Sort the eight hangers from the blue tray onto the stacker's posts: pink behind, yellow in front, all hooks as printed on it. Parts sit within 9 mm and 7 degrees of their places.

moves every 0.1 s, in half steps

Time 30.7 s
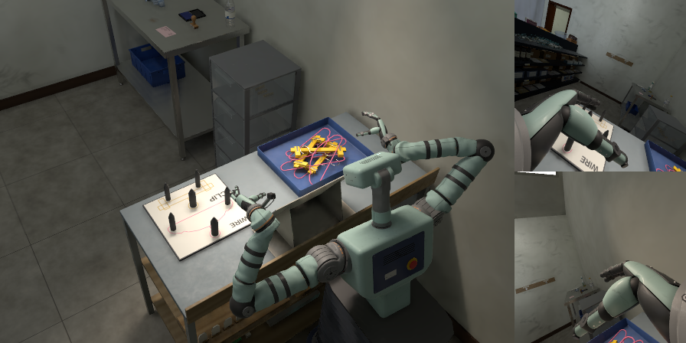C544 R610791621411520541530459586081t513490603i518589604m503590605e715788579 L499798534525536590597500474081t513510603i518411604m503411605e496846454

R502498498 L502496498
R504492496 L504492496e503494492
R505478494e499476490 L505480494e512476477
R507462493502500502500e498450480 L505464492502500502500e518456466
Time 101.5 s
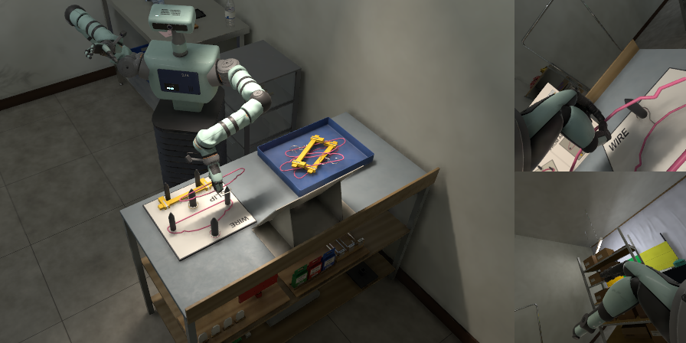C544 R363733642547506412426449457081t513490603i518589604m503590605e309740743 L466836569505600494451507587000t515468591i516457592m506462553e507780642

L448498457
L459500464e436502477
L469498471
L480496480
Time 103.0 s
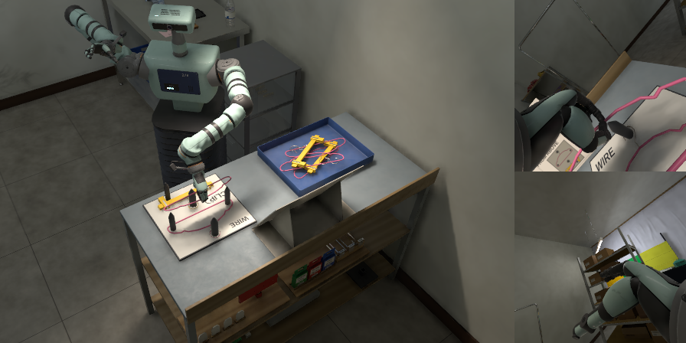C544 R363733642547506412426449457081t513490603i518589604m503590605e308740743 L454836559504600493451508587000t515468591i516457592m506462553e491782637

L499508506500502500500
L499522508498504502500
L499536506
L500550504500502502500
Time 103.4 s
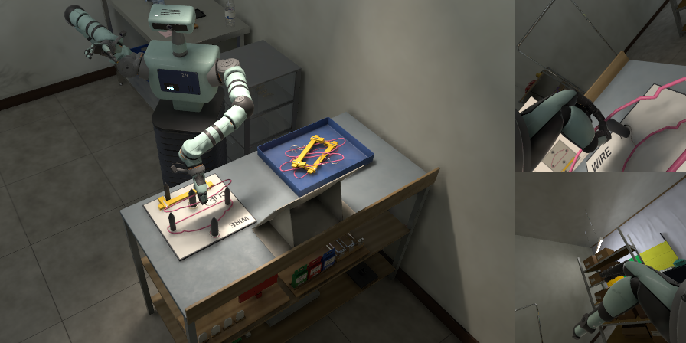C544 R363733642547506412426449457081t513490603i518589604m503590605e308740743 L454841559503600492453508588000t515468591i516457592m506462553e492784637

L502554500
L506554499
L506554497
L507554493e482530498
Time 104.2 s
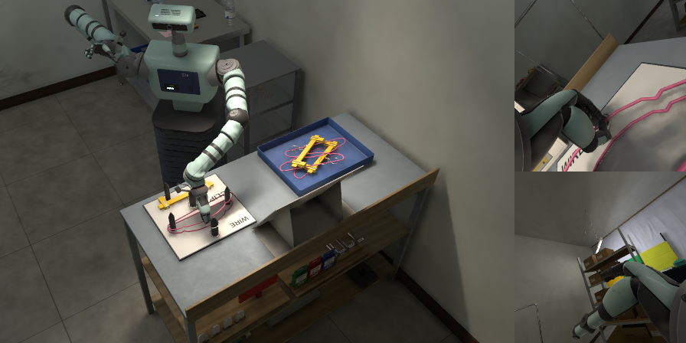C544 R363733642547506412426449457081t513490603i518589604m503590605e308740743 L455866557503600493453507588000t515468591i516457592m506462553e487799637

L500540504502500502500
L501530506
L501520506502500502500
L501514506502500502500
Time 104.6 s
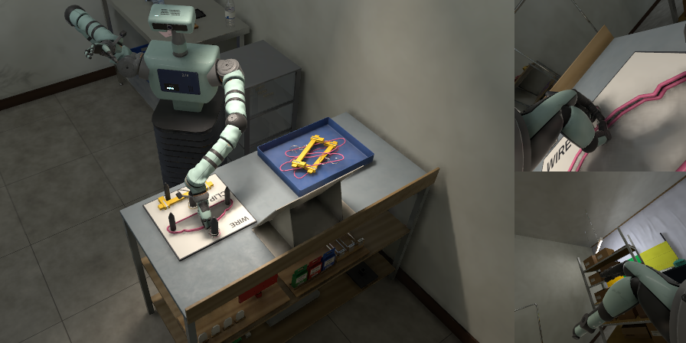C544 R363733642547506412426449457081t513490603i518589604m503590605e308740743 L455876558501600495453505588000t515468591i516456592m506462553e485804637

hold
hold
L500498502
hold
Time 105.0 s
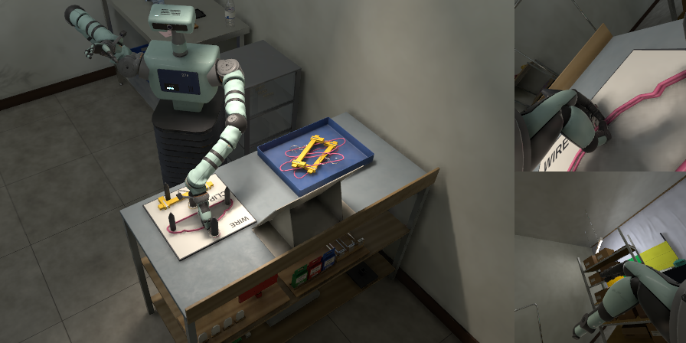C544 R363733642547506412426449457081t513490603i518589604m503590605e308740743 L455877558500600495453505588000t515468591i516456592m506462553e485805637

hold
Lt501496498i501505497
Lt500499499i500502499
Lt500501500i500499500
Lt500501500
Lt500502500i500497500
Lt500503500i500497500
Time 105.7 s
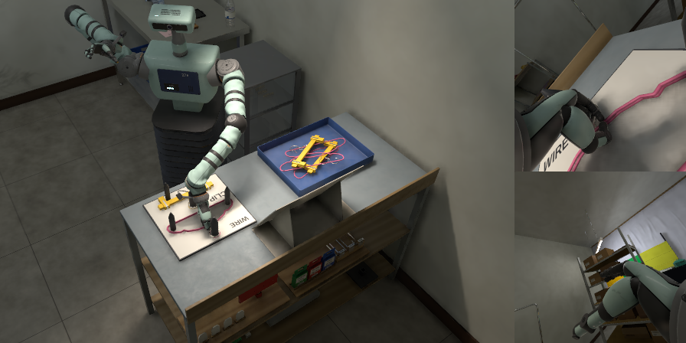C544 R363733642547506412426449457081t513490603i518589604m503590605e308740743 L455877558501600495453505588000t515470591i516454592m506462553e485805637

Lt500506500i499493500m500500501
Lt500506500i499492499m500501505
Lt500503500m500501506
Lm500501506
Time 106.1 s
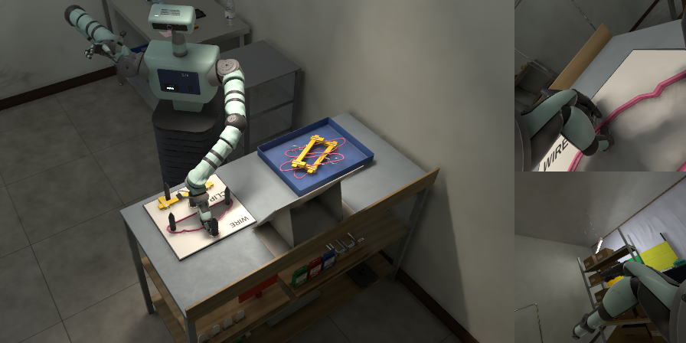C544 R363733642547506412426449457081t513490603i518589604m503590605e308740743 L455877558501600495453505588008t515475591i515446591m506464558e485805637

L502494502m500500504
L502484502m500500503
L502470504
L502450502
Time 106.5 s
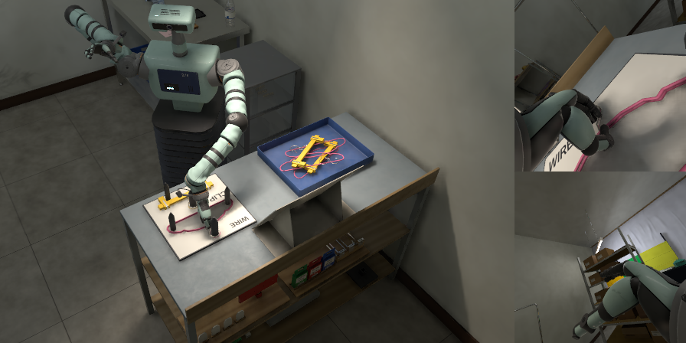C544 R363733642547506412426449457081t513490603i518589604m503590605e308740743 L455873558501600495453505588008t515475591i515446591m506464562e486803637

L500432502
L502418502m499499501
L502412502
L502416502
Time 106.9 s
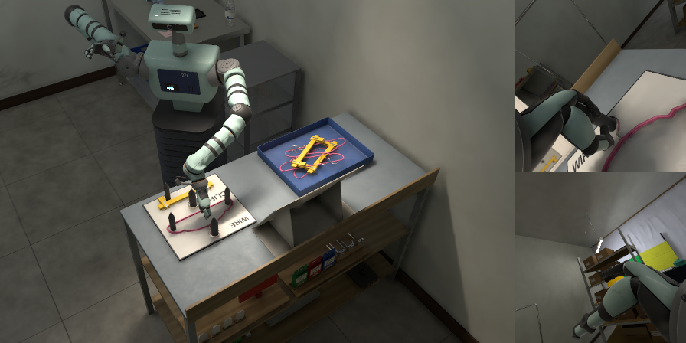C544 R363733642547506412426449457081t513490603i518589604m503590605e308740743 L455857558500600495453505588008t515475591i515446591m505463562e490792637

L502424502
L500444502
L500464502
L502482502
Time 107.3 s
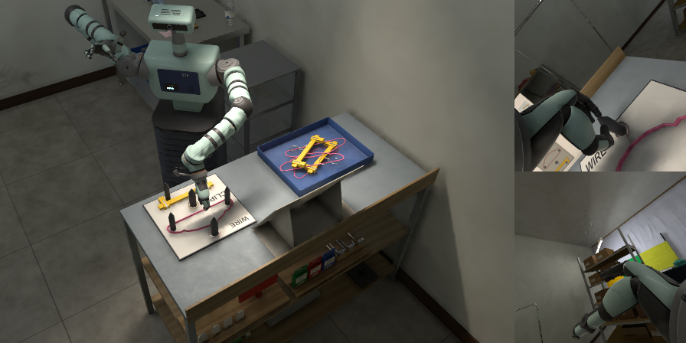C544 R363733642547506412426449457081t513490603i518589604m503590605e308740743 L455845558501600495453505588008t515475591i515446591m505463563e492785637

L502492502
hold
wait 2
Lt500502503i499497505
Lt500512511i498486512
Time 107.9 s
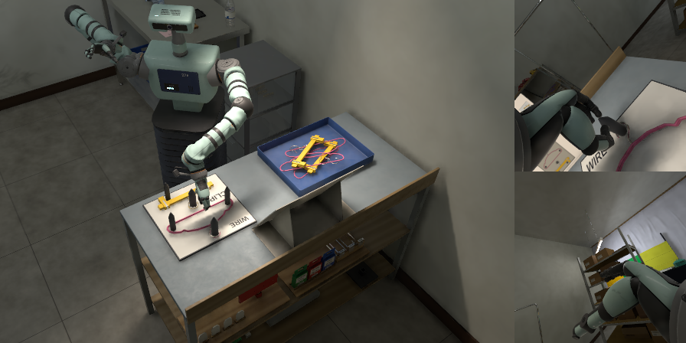C544 R363733642547506412426449457081t513490603i518589604m503590605e308740743 L455845558501600495453505588011t515476592i514443595m505463563e492784637

Lt501525514i498474513
Lt500528510i499474507
Lt499524502i501480500
Lt498513498i501491498
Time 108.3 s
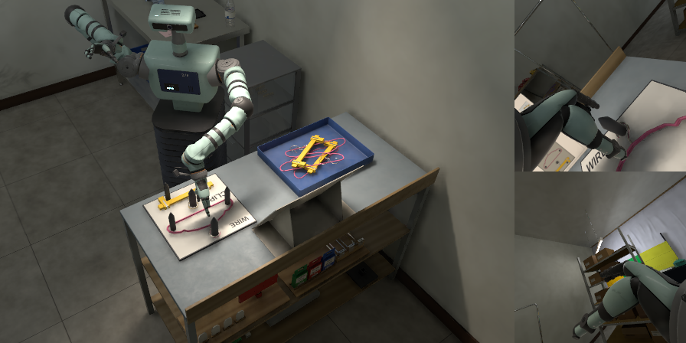C544 R363733642547506412426449457081t513490603i518589604m503590605e308740743 L455845558501600495453505588056t514507604i513413604m505463563e492784637

hold
hold
hold
L509498511500492500500t499493501i499503501
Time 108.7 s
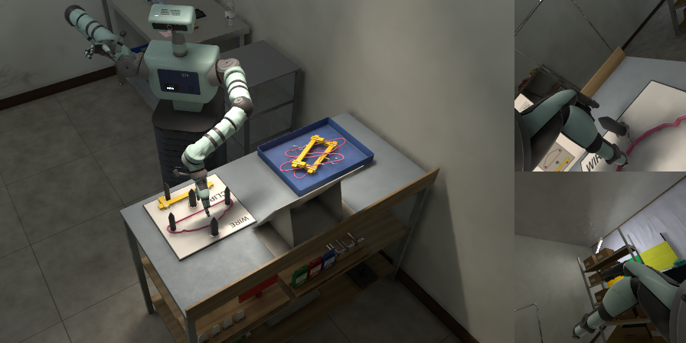C544 R363733642547506412426449457081t513490603i518589604m503590605e308740743 L455845558501600495452505588059t513510603i513413605m505463563e492784637

L520498522500480502500t500487502i500508501
L536498540502464504500t500484501i500512501
L549498555502450504500t500487500i500511500
L556498562499442506500t500489500i500509500e531490509
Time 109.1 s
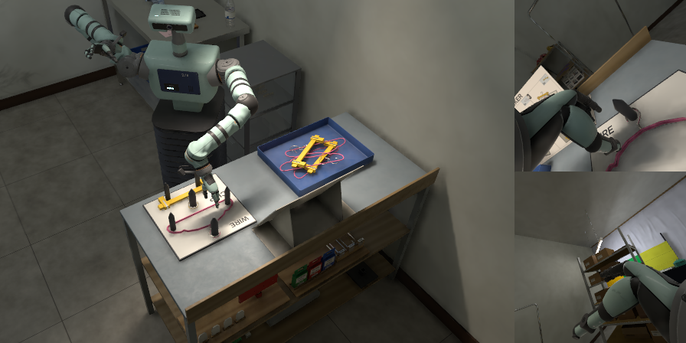C544 R363733642547506412426449457081t513490603i518589604m503590605e308740743 L464845568499600495428503569036t513493605i513426606m505463563e497781638

L560498564499440506500t500494500i500510500
L562500567499438506500i500499500
L560500566499438506500t500493499i500502499m501501499
L559500568500438504500t500497500i500503500m501501500
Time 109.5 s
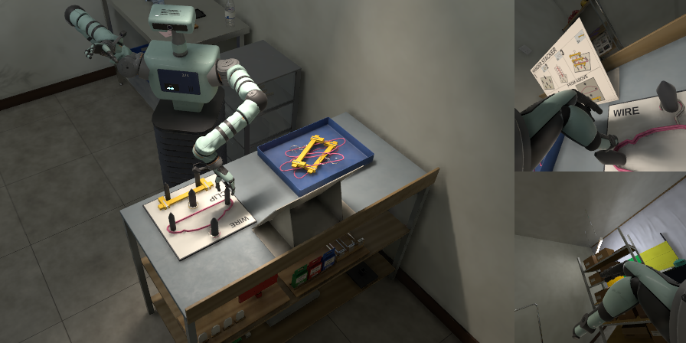C544 R363733642547506412426449457081t513490603i518589604m503590605e308741743 L477845581496600492405499530026t513486604i513431605m505463562e506779642

L559500568500436504500i500504500
L560500566498436504500t500499500i500502500
L560500566498438504500t500494499i500506499m500500499
L559500568498438504500t500501500i500502500m499500500
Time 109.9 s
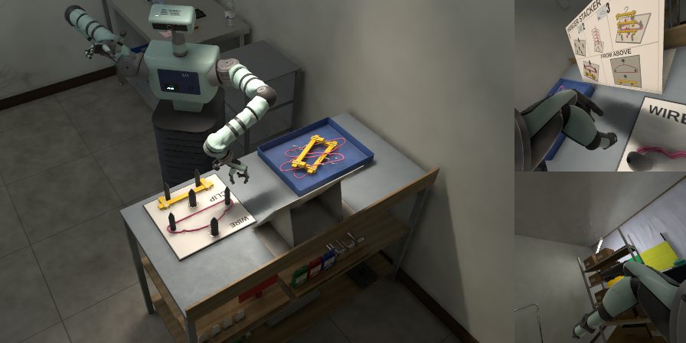C544 R363733642547506412426449457081t513490603i518589604m503590605e308741743 L490846596498599487402495483020t513483604i513437605m506464562e515777647

L559500568496438502500t500502500
L560500566496436500500i500498500
L557500568496436502500
L557500568496438502500e550516541
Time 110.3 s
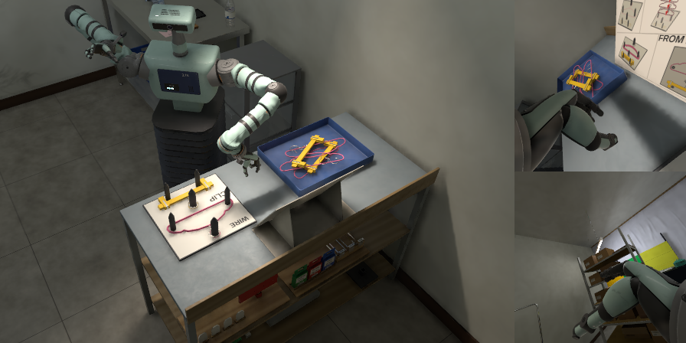C544 R363733642547506412426449457081t513490603i518589604m503590605e308741743 L503846610503598483421492440024t513486604i513435605m505464562e526778654

L558500566496438500500e550516545
L560502566496438498500e545506547
L559504568496438498500
L561504573494436497500
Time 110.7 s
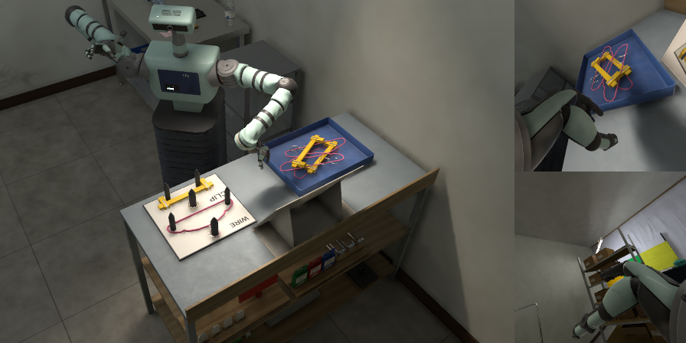C544 R363733642547506412426449457081t513490603i518589604m503590605e308741742 L517847624513598482457489411024t513486604i513435605m505464562e537780665

L565506575494436497500
L568512579496438496500
L570512580496438496500
L570512580496438496500
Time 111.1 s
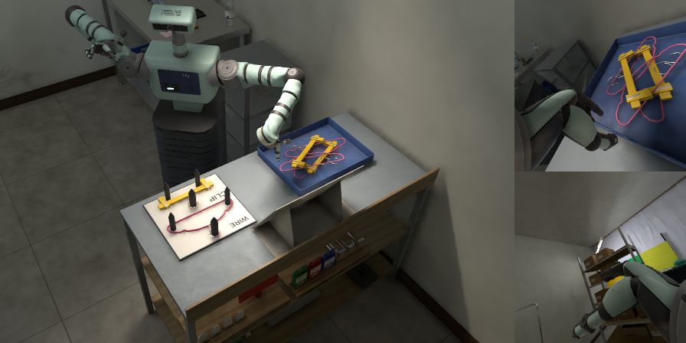C544 R363733642547506412426449457081t513490603i518589604m503590605e308741742 L533850641523596487503486401024t513486604i513435605m505464562e546778682

L568512577498438496500
L568512577499440494500
L568512579499440494500
L570512578499438494500
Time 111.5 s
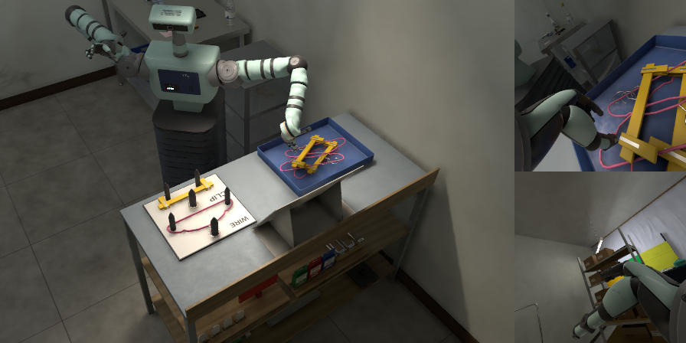C544 R363733642547506412426449457081t513490603i518589604m503590605e308741742 L549854658531595499547483413024t513486604i513435605m505464562e549771696

L570512578499438494500
L568514577501440494500
L565516571501444494500
L554522558501456494500
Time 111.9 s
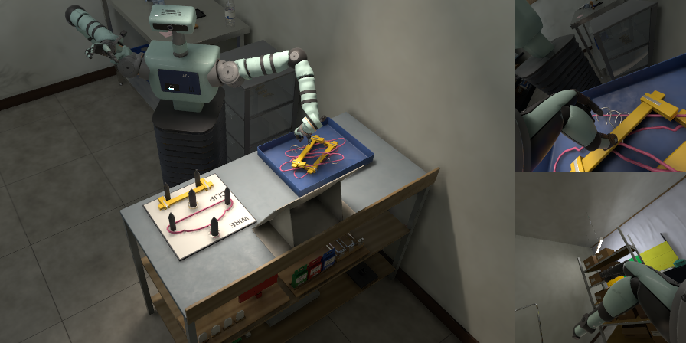C544 R363733642547506412426449457081t513490603i518589604m503590605e308741742 L565858674533594513579481442024t513486604i513435605m505464562e549767704

L538528542500470496500
L520526524500484498500
L507518509
L500508502500500498500
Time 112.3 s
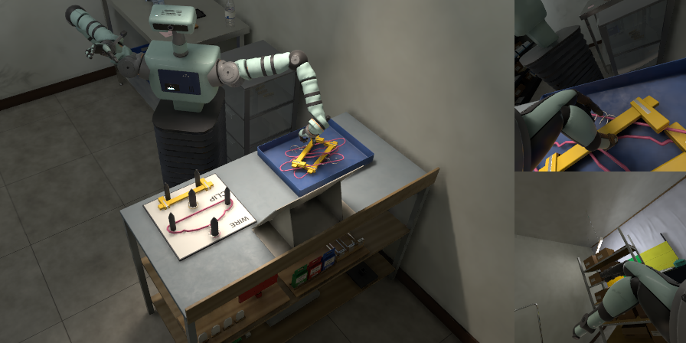C544 R363733642547506412426449457081t513490603i518589604m503590605e308741742 L569864678532593517585480451024t513486604i513435605m505464562e550769703

L498500502
hold
hold
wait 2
L496496502
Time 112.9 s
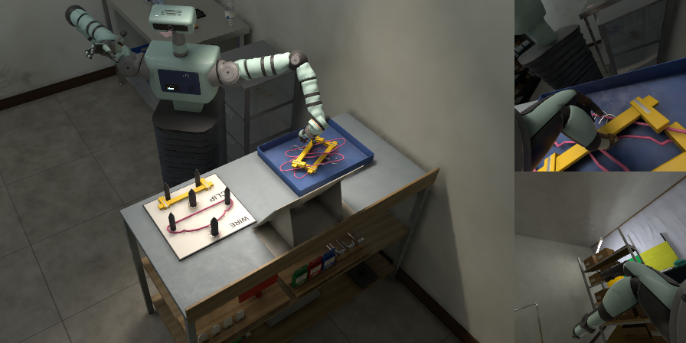C544 R363733642547506412426449457081t513490603i518589604m503590605e309741742 L569864678533593517584479450024t513486604i513435605m505464562e550769703

hold
hold
hold
L498504502500500502500
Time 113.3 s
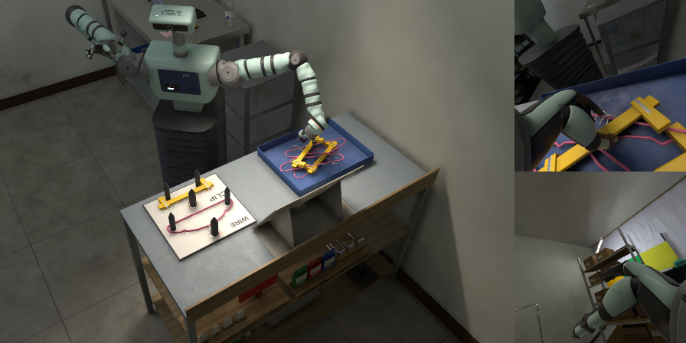C544 R363733642547506412426449457081t513490603i518589604m503590605e309741742 L569864678532593517584480450024t513486604i513435605m505464562e550769703

L500514502502500502500
L502522502
L502526502502500502500
L500520504
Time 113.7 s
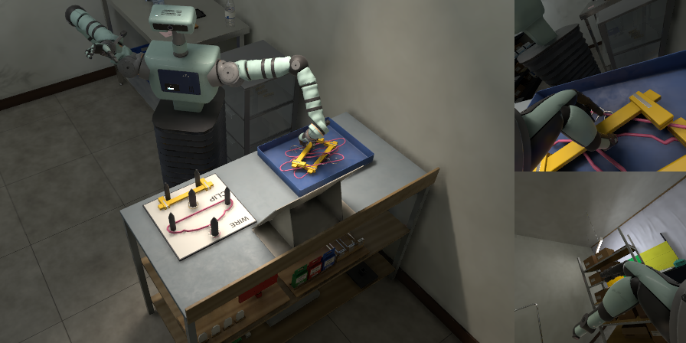C544 R363733642547506412426449457081t513490603i518589604m503590605e309741742 L569870678531593519585482450024t513486604i513435605m505464562e550773699

L500510504
L500502502
hold
hold
hold
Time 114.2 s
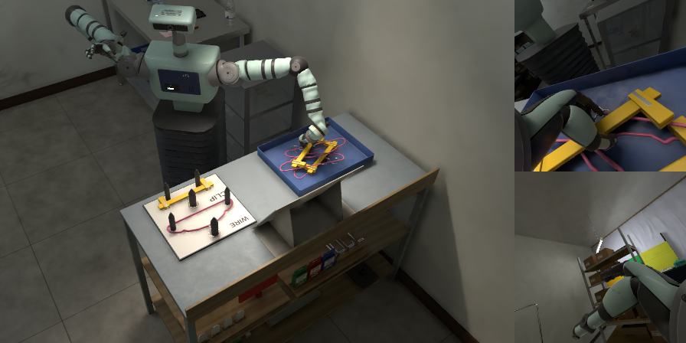C544 R363733642547506412426449457081t513490603i518589604m503590605e309741742 L569871679531593519585482450024t513486604i513435605m505464562e550774698

Lt500497500i500502500
Lt500495500i500505500
Lt500495500
Lt500496500i500504500
Lt500496500i500505500
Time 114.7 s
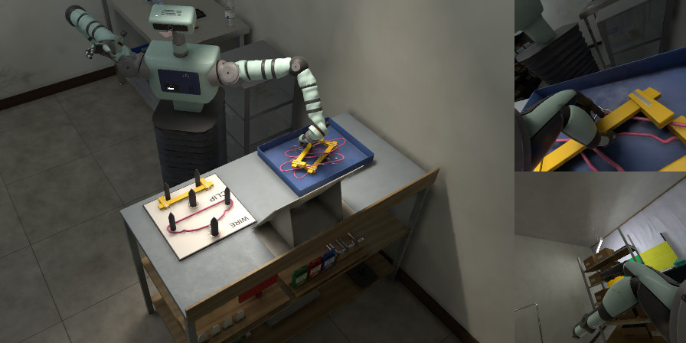C544 R363733642547506412426449457081t513490603i518589604m503590605e309741742 L569871678531593519585482450016t513481604i513440605m505464562e550774698

hold
Lt500497500i500505500
Lt500496500i500505500
Li500505500
Lt500494498i500506498
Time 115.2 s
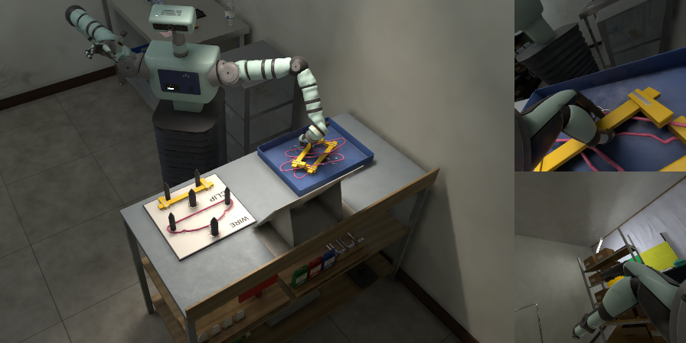C544 R363733642547506412426449457081t513490603i518589604m503590605e309741742 L569871679531593519585482450011t513478605i513444606m505464562e550774698

Lt501482494i502518493m501500498
Lt503471488i505528487m501500497
Lt504469486i506529485
L498492504t504469486i506530485m500500497
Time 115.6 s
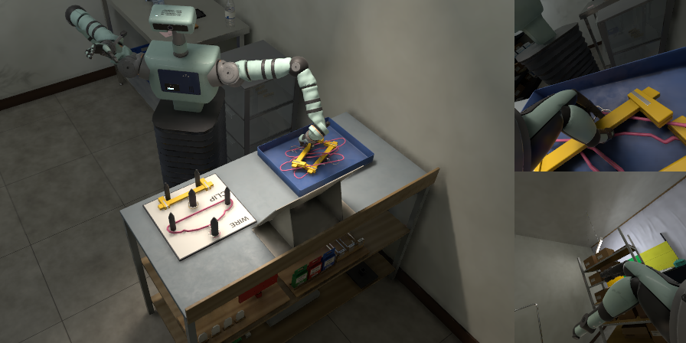C544 R363733642547506412426449457081t513490603i518589604m503590605e309741742 L569871679531593519585482450009t513476604i513446605m506464560e550774698

L498486504m500500497
L498470502
L498456502m500500497
L498442502
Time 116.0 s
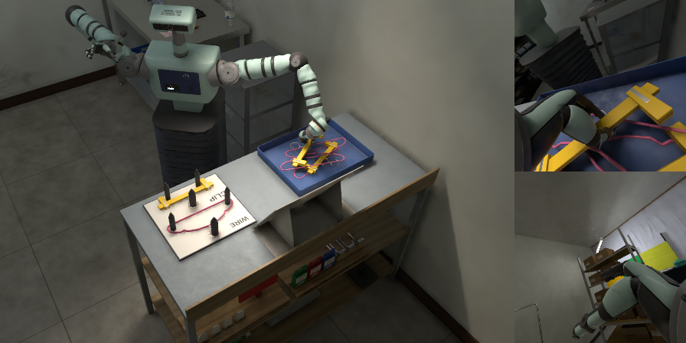C544 R363733642547506412426449457081t513490603i518589604m503590605e309741742 L569864679531593518585482450009t513476604i513446605m506464556e550771701

L498438502
L498450504m500500498
L500466502
L500480502
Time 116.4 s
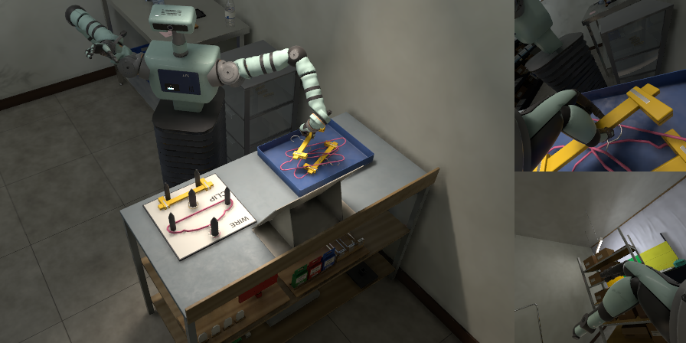C544 R363733642547506412426449457081t513490603i518589604m503590605e309741742 L569855679531593518585482450009t513476604i513446605m506464554e549766706

Lt503469486m500499499
hold
hold
L488494495500508500500
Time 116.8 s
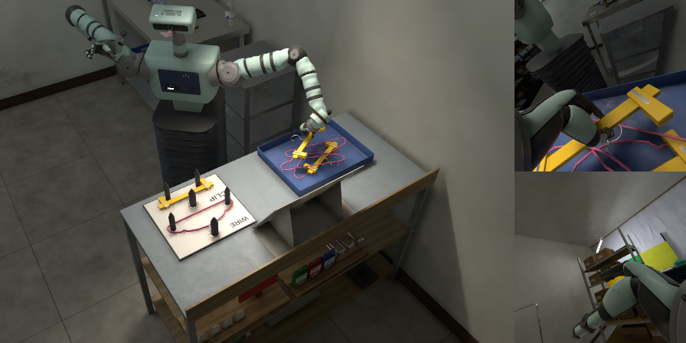C544 R363733642547506412426449457081t513490603i518589604m503590605e309741742 L569855678531593518584482449009t513476604i513446605m506463553e549765706

L477492486500518500500
L464490474500530502500
L451486465500542502500
L442486458500550502500
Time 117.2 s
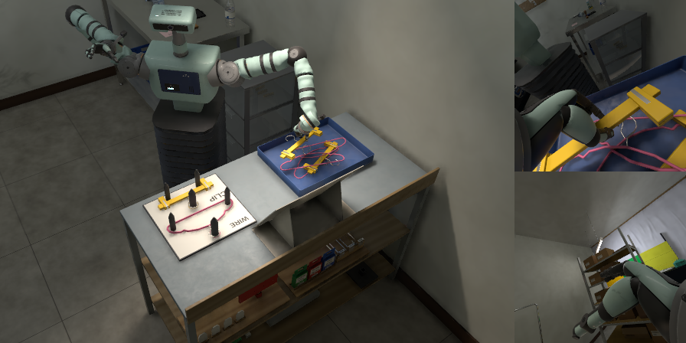C544 R363733642547506412426449457081t513490603i518589604m503590605e309741742 L560853672534594510568483429009t513476604i513446605m506463553e548765705

L440486456502552504500
L440484456504554504500
L440484456502554502500
L442486456502552502500
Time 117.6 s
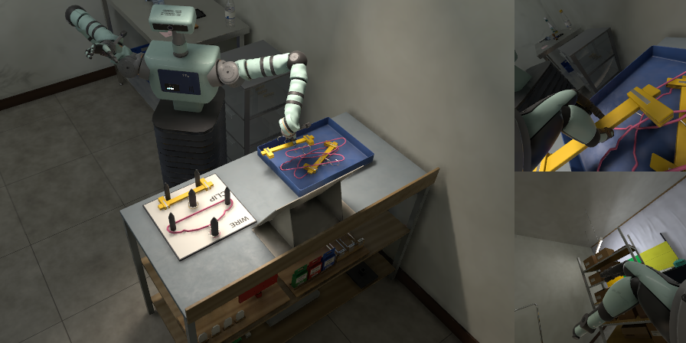C544 R363733642547506412426449457081t513490603i518589604m503590605e309741742 L547851661533594497534485407009t513476604i513446605m506463553e549768700

L442486456502552502500
L442486456504552502500
L440486454504554502500e497524453
L442486454502554502500e491522449
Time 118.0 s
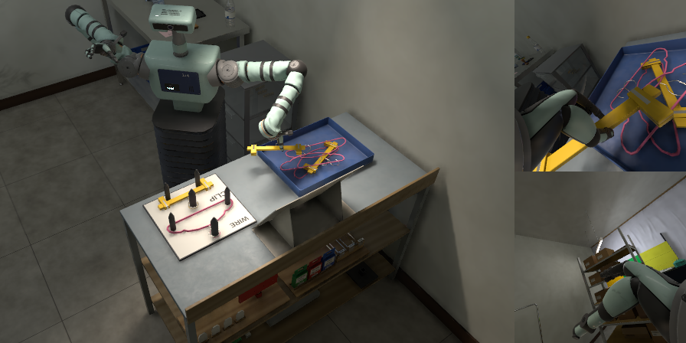C544 R363732642547506412426449457081t513490603i518589604m503590605e309741742 L534848650528595487493488401009t513476604i513446605m506463553e549774691

L442484454502552502500e489518451
L442486456504552500500
L442486456504554500500
L442486454502554500500
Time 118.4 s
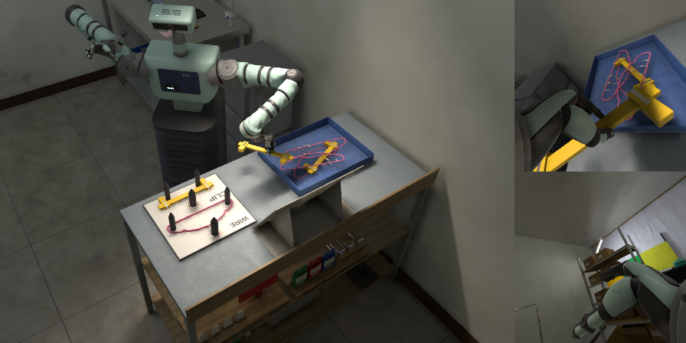C544 R363733642547506412426449457081t513490603i518589604m503590605e309740742 L521846639521596479454491412009t513476604i513446605m506463553e545778679

L442486456502552500500
L438490459504552500500
L433492465502554498500
Re500500498 L429494471502554498500e461488448
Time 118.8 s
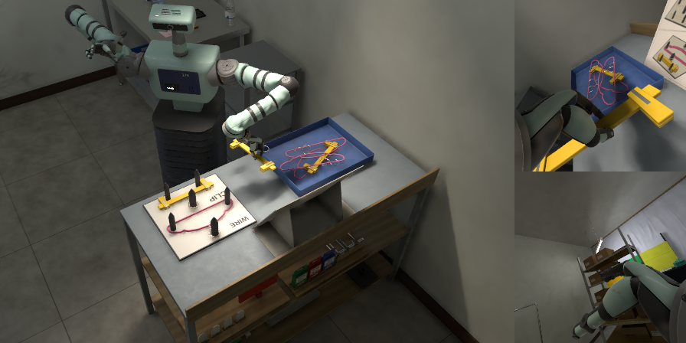C544 R363733642547506412426449457081t513490603i518589604m503590605e309740743 L506844630512596475422493437009t513476604i513446605m506463553e539779668

L426496472502554498500e455482445
L426498474502554498500e455484449
L426498474502552500500e453482453
L426498474502552500500e452486457
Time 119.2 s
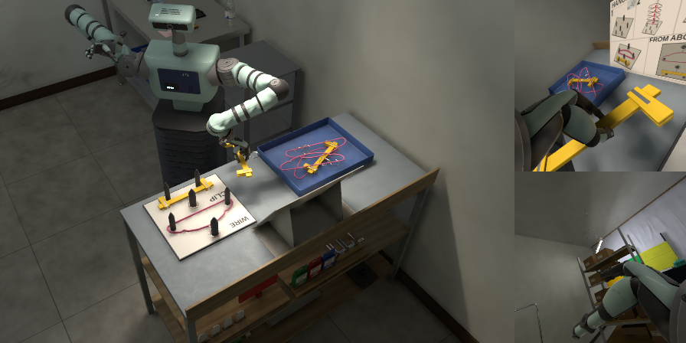C544 R363733642547506412426449457081t513490603i518589604m503590605e309740742 L489844624503597474404496473009t513476604i513446605m506463553e528775657

L426498474502554498500
L426498474502554498500
L426496474500554498500
L426498474500554498500e449484471
